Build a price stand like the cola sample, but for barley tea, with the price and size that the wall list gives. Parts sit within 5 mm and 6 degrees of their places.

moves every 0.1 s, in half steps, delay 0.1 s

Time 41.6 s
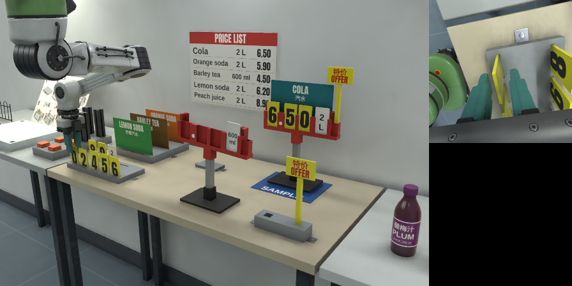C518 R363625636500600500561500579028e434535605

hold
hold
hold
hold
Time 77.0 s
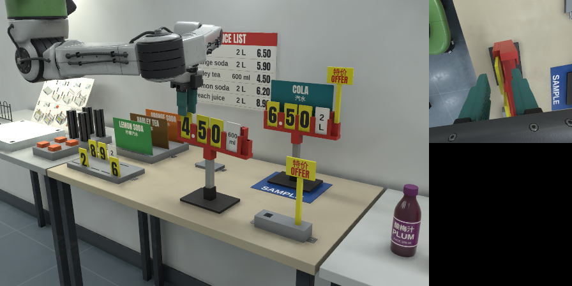C518 R479571562496600504562500579032e473522478

R475456563
R466496588498500499500
R458522600
R456528601
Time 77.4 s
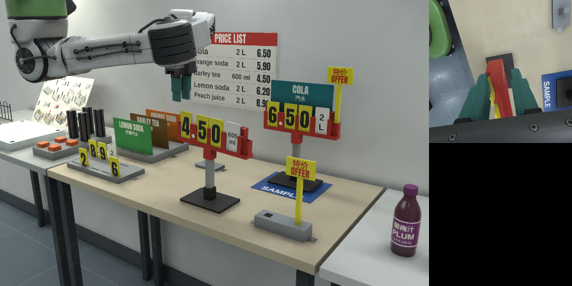C518 R474565577496600503562500579032e478515490

R459530601
R458528602499500497500
R458528600
R459528601
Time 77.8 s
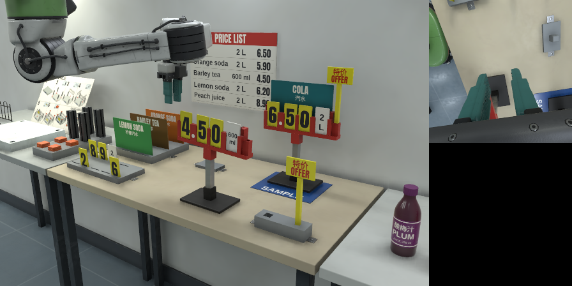C518 R465571598497600502562500579032e483516513

R459530601
R458528602
R459528601499498497500
R460528599
